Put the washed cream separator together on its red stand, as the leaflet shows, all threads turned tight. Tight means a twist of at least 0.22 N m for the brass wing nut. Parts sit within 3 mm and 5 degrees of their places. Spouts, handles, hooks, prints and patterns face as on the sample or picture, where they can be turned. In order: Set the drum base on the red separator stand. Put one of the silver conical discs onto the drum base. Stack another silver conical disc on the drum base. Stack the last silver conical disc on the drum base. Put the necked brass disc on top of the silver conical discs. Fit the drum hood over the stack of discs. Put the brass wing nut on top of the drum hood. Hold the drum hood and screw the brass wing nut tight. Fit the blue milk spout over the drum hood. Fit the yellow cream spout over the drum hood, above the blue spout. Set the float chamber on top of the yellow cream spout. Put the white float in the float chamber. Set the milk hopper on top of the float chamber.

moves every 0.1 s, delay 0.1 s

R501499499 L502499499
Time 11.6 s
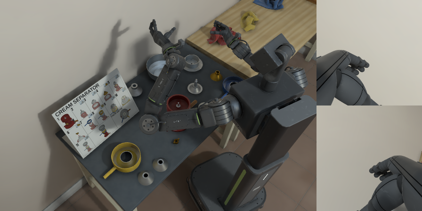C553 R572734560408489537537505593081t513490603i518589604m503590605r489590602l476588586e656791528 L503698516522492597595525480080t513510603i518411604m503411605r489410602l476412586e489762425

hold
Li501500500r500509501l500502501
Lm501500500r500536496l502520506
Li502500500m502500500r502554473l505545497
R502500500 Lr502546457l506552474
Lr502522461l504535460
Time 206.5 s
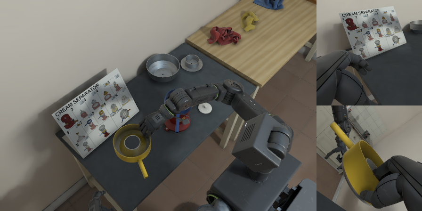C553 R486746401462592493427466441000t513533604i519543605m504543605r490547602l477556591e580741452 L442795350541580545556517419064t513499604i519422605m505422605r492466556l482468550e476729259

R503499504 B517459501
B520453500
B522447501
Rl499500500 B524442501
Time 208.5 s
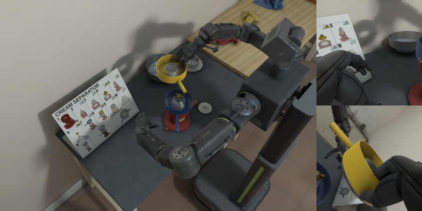C553 R529746504462592492428465440000t513533604i519543605m504543605r490547602l477557591e621741555 L485795451539580545557517420064t513499604i519422605m505422605r492466556l482468550e520729361

hold
hold
hold
hold
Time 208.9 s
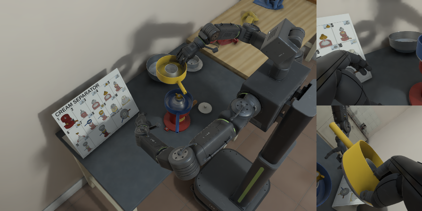C553 R528746502462592493428465440000t513533604i519543605m504543605r490547602l477557591e621741556 L485795450539580546557518420064t513499604i519422605m505422605r492466556l482468550e520729361

hold
hold
hold
hold
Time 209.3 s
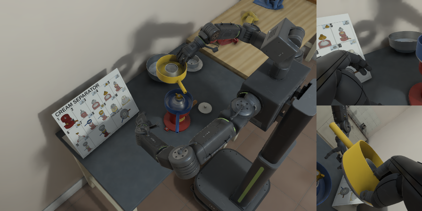C553 R528746503462592492428465440000t513533604i519543605m504543605r490547602l477557591e621741556 L485795451539580545557518420064t513499604i519422605m505422605r492466556l482468550e520729361

hold
hold
R502501499499497501500
R501503497499494501500
R501507495499489501500
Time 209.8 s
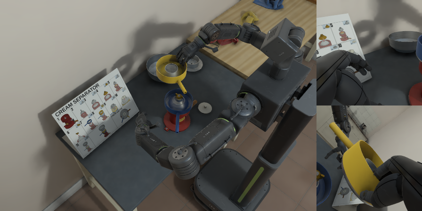C553 R528746503462592492429465439000t513533604i519543605m504543605r490547602l477557591e621741555 L485795451539580545557518420064t513499604i519422605m505422605r492466556l482468550e520729361

R500510493499485500500
R500514491499482500500
R500516491499479500500
R500517491499478500500
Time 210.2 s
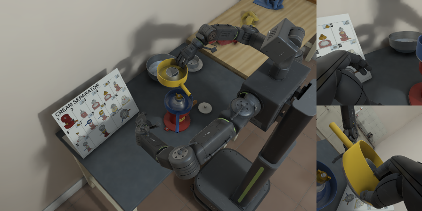C553 R528749501464592486438465430000t513533604i519543605m504543605r490547602l477557591e619744554 L485795451539580545557518420064t513499604i519422605m505422605r492466556l482468550e520729361

R500517491499477501500
R499518492499477501500
R500519492499477500500
R500520493499477500500
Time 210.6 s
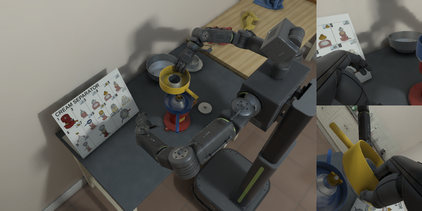C553 R527756498469592477457465417000t513533604i519543605m504543605r490547602l477557591e615748551 L485795451539580545557518420064t513499604i519422605m505422605r492466556l482468550e520729361

R500520495499477500500e481501487
R500519496499477501500e481495489
R501519498499479501500e482491491
R501524499499484500500e487493493
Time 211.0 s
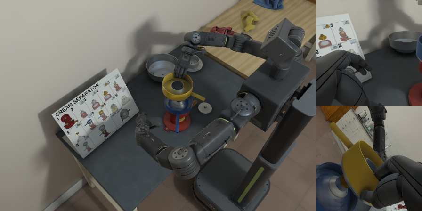C553 R527763496476592470480465409000t513533604i519543605m504543605r490547602l477557591e609750546 L485795451539580545557518420064t513499604i519422605m505422605r492466556l482468550e520729361

R501528500e492498495
R502528500499496500500e497498499
R502523501e500498501
R502514501
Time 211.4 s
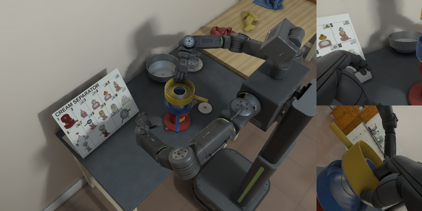C553 R527771495481592466493464407000t513533604i519543605m504543605r490547602l477557591e606748545 L485795451539580545557518420064t513499604i519422605m505422605r492466556l482468550e520729361

hold
hold
R502499500
hold
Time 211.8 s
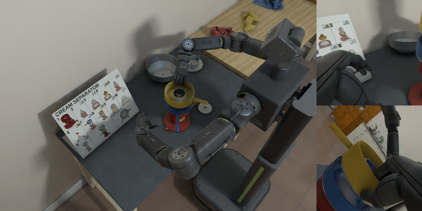C553 R527775495481592466493464407000t513533604i519543605m504543605r490547602l477557591e607748545 L485795451539580545557518420064t513499604i519422605m505422605r492466556l482468550e520729361

hold
R502499500
R503500501499499499500e497495500
R503502501
R503503501499499499500
R502505500e498498499
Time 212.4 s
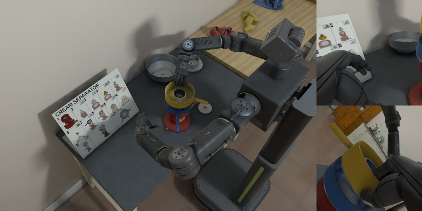C553 R527776495482592466494464407000t513533604i519543605m504543605r490547602l477557591e607747545 L485795451539580545557518420064t513499604i519422605m505422605r492466556l482468550e520729361

R502506500
R502506500
R502506500499500500500
R502506500
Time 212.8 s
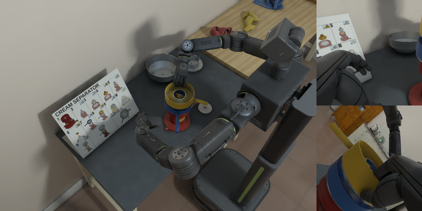C553 R527778496482592465494464407000t513533604i519543605m504543605r490547602l477557591e607746545 L485795451539580545557518420064t513499604i519422605m505422605r492466556l482468550e520729361

R502505500
R502505500
R502505500
R502505500
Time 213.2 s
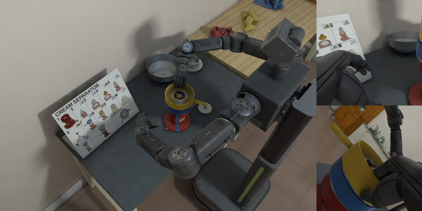C553 R527780496483592465494464407000t513533604i519543605m504543605r490547602l477557591e607748545 L485795451539580545557518420064t513499604i519422605m505422605r492466556l482468550e520729361

Rt503527486r500496498l501499500
hold
hold
R501499500
Rl499500500
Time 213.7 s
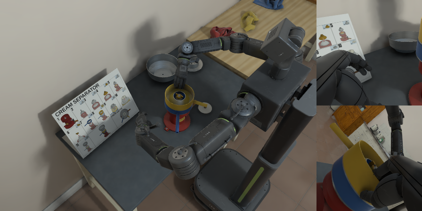C553 R527781495483592465494464407000t513533604i519543605m504543605r489547602l478556591e607748545 L485795451539580545557518420064t513499604i519422605m505422605r492466556l482468550e520729361

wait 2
R502500500500500500500t502517493i498491496m500496498r500498499
Rt500503499i500499500m500499500r500499500
R502501500t500499500i500501500m500501500r500501500l500501500
Rt500498500i501501500m500502500r500502500l500502500
Rt500498500i500502500m500502500r500502500l500503500
Rt500498500i500502500m500503500r500503500l501503500
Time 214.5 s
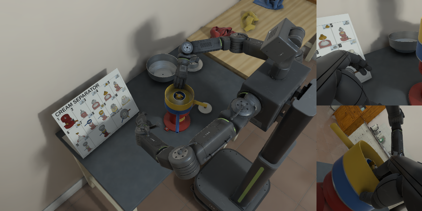C553 R527782496483592465494464407001t513531604i519545605m504545605r489548602l477557591e607748545 L485795451539580545557518420064t513499604i519422605m505422605r492466556l482468550e520729361

Rt500493500i500509500m500508500r500507500l500507500
Rt500488500i500514500m500513500r500510500l500512500
Rt500490500i499512500m499512500r500509500l500509500
Rr500505500l500504500
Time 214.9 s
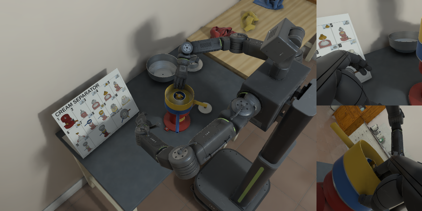C553 R527782496483592465494464407015t513525604i519553605m504552605r489555602l477565592e607749545 L485795451539580545557518420064t513499604i519422605m505422605r492466556l482468550e520729361

Rl500498500
Rl500496500
Rl500496500
Rl500496500
Rl500496500
hold
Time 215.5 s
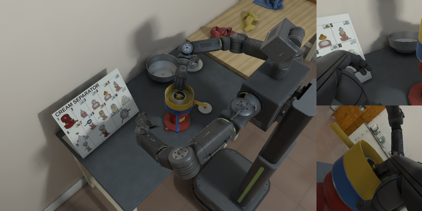C553 R527782495483592465494464407028t513519604i518560605m503560605r489560602l477564592e607749545 L485795451539580545557518420064t513499604i519422605m505422605r492466556l482468550e520729361

R501496500
R501488500
R501476500
R502465501500501500500
R503460503500502500500
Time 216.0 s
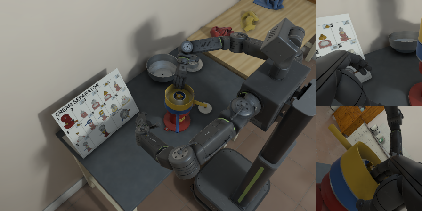C553 R527779496483592465494464407028t513519604i518560605m503560605r489560602l477562592e606747545 L485795451539580545557518420064t513499604i519422605m505422605r492466556l482468550e520729361

R505465506500503500500e505482509
R508475513499505500500
R511489521499508501500
R515501531499511501500
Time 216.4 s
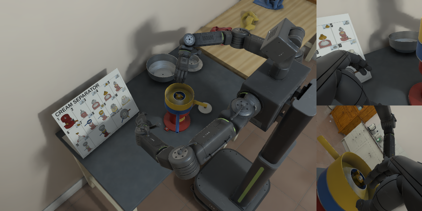C553 R528768497482592466491464407028t513519604i518560605m503560605r489560602l477562592e608742548 L485795451539580545557518420064t513499604i519422605m505422605r492466556l482468550e520729361

R519512542499515501500
R523520551499519501500e547511521
R526525557498522501500e552512520
R527527560498523501500e555511517
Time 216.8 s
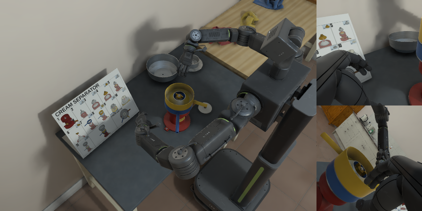C553 R533770509476592468477463410028t513519604i518560605m503560605r489560602l477562592e619744554 L485795451539580545557518420064t513499604i519422605m505422605r492466556l482468550e520729361

R528528561498523501500e554511513
R527527562499524501500
R527528562499524501500
R527528562499525501500
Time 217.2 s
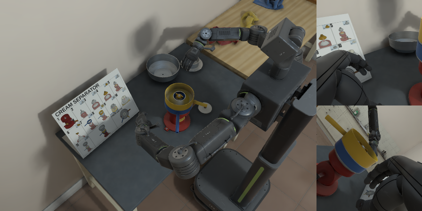C553 R541779529467590473455460420028t513519604i518560605m503560605r489560602l477562592e637748559 L485795451539580545557518420064t513499604i519422605m505422605r492466556l482468550e520729361

R528528561499525501500
R528528561499525501500e538507499
R527528561499524501500e534505498
R527528561499524501500e529505497
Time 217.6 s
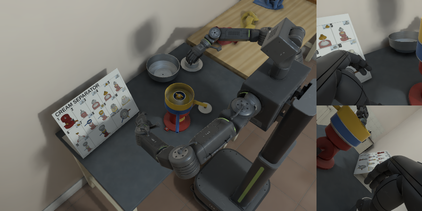C553 R549788549460590482436458436028t513519604i518560605m503560605r489560602l477562592e652751559 L485795451539580545557518420064t513499604i519422605m505422605r492466556l482468550e520729361

R527528562499524501500e524507496
R527528561499524501500e520508495
R526528561499524501500
R525527558499523501500
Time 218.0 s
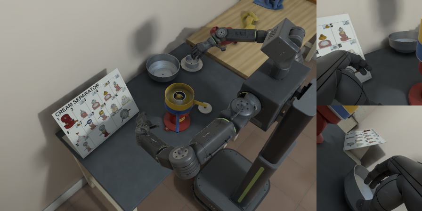C553 R557797569455589492422457456028t513519604i518560605m503560605r489560602l477562592e661753558 L485795451539580545557518420064t513499604i519422605m505422605r492466556l482468550e520729361

R523525553499521501500
R519525544499518500500
R514527532499514500500
R509529520500511500500
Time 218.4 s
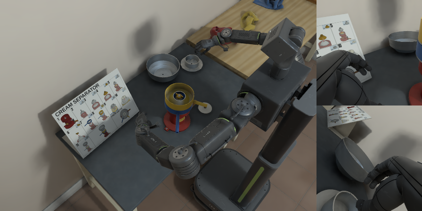C553 R565807589454589502413455478028t513519604i518560605m503560605r489560602l477562592e663758556 L485795451539580545557518420064t513499604i519422605m505422605r492466556l482468550e520729361

R505528511
R503523504501504500500
R502515501
hold
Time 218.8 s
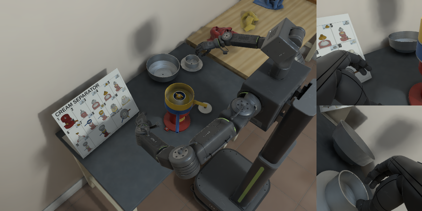C553 R567815593454589506412455485028t513519604i518560605m503560605r489560602l477562592e662761554 L485795451539580545557518420064t513499604i519422605m505422605r492466556l482468550e520729361

hold
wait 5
R500499499
hold
hold
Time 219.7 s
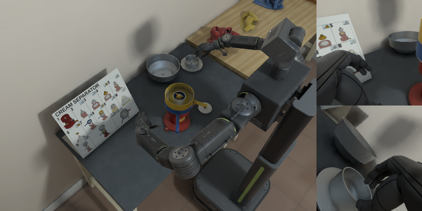C553 R567817593454589506412455485028t513519604i518560605m503560605r489560602l477562592e662763553 L485795451539580545557518420064t513499604i519422605m505422605r492466556l482468550e520729361

R501507499
R501515499e491507497
R501524499e488511495
R501526499
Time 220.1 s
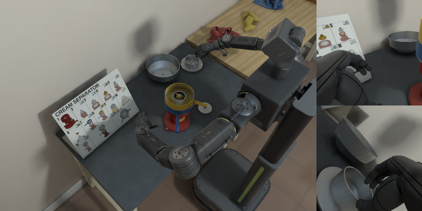C553 R567818593454589506412455485028t513519604i518560605m503560605r489560602l477562592e661763553 L485795451539580545557518420064t513499604i519422605m505422605r492466556l482468550e520729361

R501524499
R501518499
R501511499
hold
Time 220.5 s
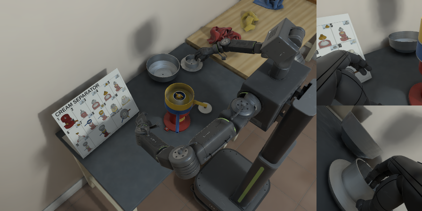C553 R567826593454589506412455485028t513519604i518560605m503560605r489560602l477562592e657767551 L485795451539580545557518420064t513499604i519422605m505422605r492466556l482468550e520729361

hold
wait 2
Rt500504500i500495500m500496500r500495500l500495500
hold
Rt500504500i500495500m500496500l500499500
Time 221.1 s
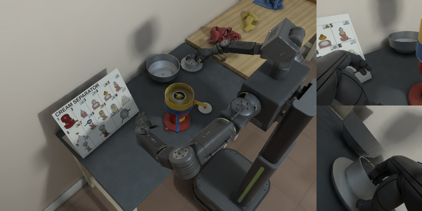C553 R566828593454589506412455485027t513519604i518559605m503559605r489559602l477561592e656768551 L485795451539580545557518420064t513499604i519422605m505422605r492466556l482468550e520729361

Rt500504500i500495500m500496500r500495500l500501500
Rt500504500i500495500m500496500r500495500
Ri500495500m500496500r500495500
Rt500503500i500495500m500495500r501500500
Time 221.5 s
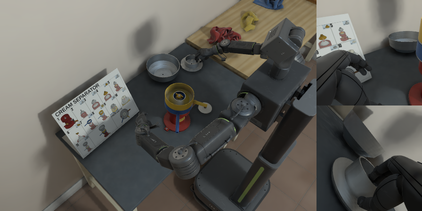C553 R566828593454589506412455485016t513524604i518552605m503554605r489553602l477561592e656768551 L485795451539580545557518420064t513499604i519422605m505422605r492466556l482468550e520729361

Rt500504500i500495500m500496500r500501500
Ri500494500m500495500
Rt500504500i500494500m500495500
Rt500504500i500497500m500495500
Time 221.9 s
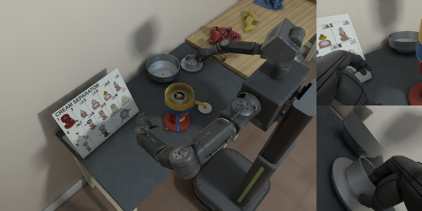C553 R566828593454589506412455485007t513529604i518547606m504549605r489553602l477561592e656768551 L485795451539580545557518420064t513499604i519422605m505422605r492466556l482468550e520729361

Rt500499500i500499499m500495500
R502500500t500505498i499492497m500500499r500499500
Rt501516494i499487495m500498498r500497499l500499500
Rt503526489i499484493m500497497r500496499
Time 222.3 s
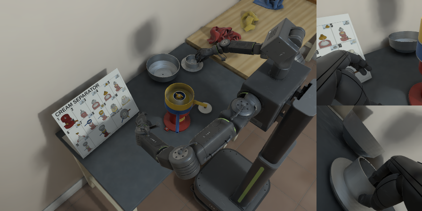C553 R566827592454589506412456485005t513527605i518546606m503543605r489553602l477561592e656768551 L485795451539580545557518420064t513499604i519422605m505422605r492466556l482468550e520729361

Rt504529487m500495498l500498500
R501496500i500490495m500496498
R500490500t505528488i502491496m500497499r501496499
R499479499t505528487
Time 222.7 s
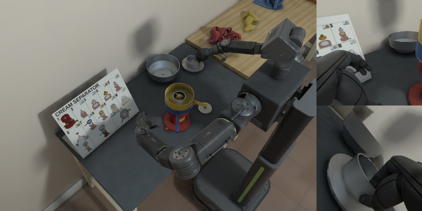C553 R567827593455589507411456485000t511528604i515540605m503542604r489552602l476561592e657768551 L485795451539580545557518420064t513499604i519422605m505422605r492466556l482468550e520729361

R500466497499499501500t504525488m501495497l501498500
R501457489500497501500
R501454480500495501500e521475511
R500454470500493501500e522473510
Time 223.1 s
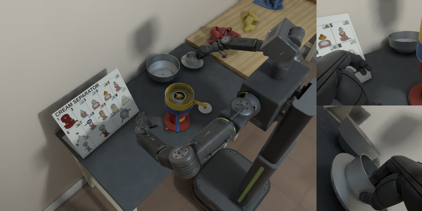C553 R566819592455589506412456485000t513531604i517542605m504544604r490551602l476559592e661763553 L485795451539580545557517420064t513499604i519422605m505422605r492466556l482468550e520729361

R498454461499491501500e521472509
R498454455499490501500
R498454451499490501500t502523489i499489495m500494496r500496499l502498500
R498454449500490501500
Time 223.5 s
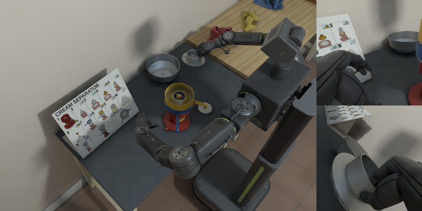C553 R566804581454589502413456477000t514532604i517542605m504544604r490551602l476559592e669754556 L485795451539580545557517420064t513499604i519422605m505422605r492466556l482468550e520729361

R498454449500490500500
R497454449499490500500
R496454449499489500500
R494456447499489501500e500480505
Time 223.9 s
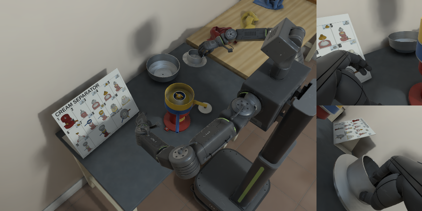C553 R565790565454589498416456468000t514532604i517542605m503543603r490549602l478558592e674746558 L485795451539580545557518420064t513499604i519422605m505422605r492466556l482468550e520729361

R493457446500489501500
R490459445500490501500
R488461445500490501500l499499500
R485464444499490501500
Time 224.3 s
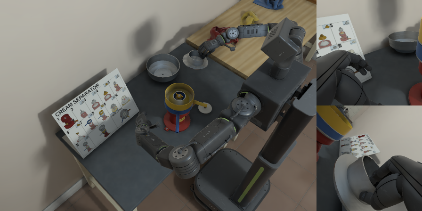C553 R562777548455589492420456459000t514532604i517542605m503543603r490549602l478557592e673739559 L485795451539580545557518420064t513499604i519422605m505422605r492466556l482468550e520729361

R482467443499489500500
R480470443499490500500e463490508
R477473442500490500500e458488508
R475476442500490501500e453489506
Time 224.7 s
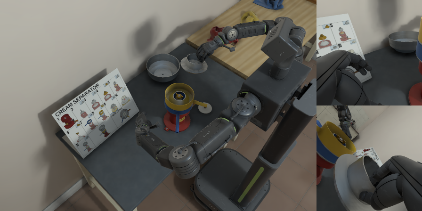C553 R556766530456589487425456450000t514532604i517542605m503543603r490548602l477557592e665736562 L485795451539580545557517420064t513499604i519422605m505422605r492466556l482468550e520729361

R473479442500490501500e448492503
R471481443499490501500e445493500
R470483443499490501500e441492496
R470484444499490501500
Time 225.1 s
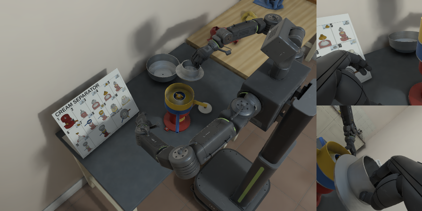C553 R547759511458589482431456442000t514532604i517542605m503543603r490548602l477557592e649733563 L485795451539580545557518420064t513499604i519422605m505422605r492466556l482468550e520729361

R471485446500491501500t501523489l499498500
R474488452500492501500
R479493460500493501500
R485502470500495501500
